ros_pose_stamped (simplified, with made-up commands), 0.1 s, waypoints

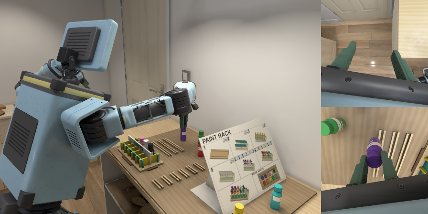R 614 -248 159, 0 0 -100, -100 -8 0, 27. L 414 395 339, 57 0 -82, -41 -86 -29, 70. Base. Camera -354 -932 651, 71 63 -30, 66 -75 -1
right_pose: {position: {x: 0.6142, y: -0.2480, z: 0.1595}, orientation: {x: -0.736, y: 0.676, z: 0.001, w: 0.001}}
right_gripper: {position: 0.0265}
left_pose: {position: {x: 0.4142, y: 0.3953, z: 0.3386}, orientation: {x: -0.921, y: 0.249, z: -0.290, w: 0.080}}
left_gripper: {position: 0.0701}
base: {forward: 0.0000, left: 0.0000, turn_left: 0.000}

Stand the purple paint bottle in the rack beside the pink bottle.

right_pose: {position: {x: 0.5906, y: -0.2025, z: 0.1736}, orientation: {x: -0.734, y: 0.679, z: 0.003, w: -0.004}}
right_gripper: {position: 0.0008}
left_pose: {position: {x: 0.4142, y: 0.3956, z: 0.3389}, orientation: {x: -0.921, y: 0.249, z: -0.288, w: 0.079}}
base: {forward: -0.0001, left: 0.0004, turn_left: 0.000}
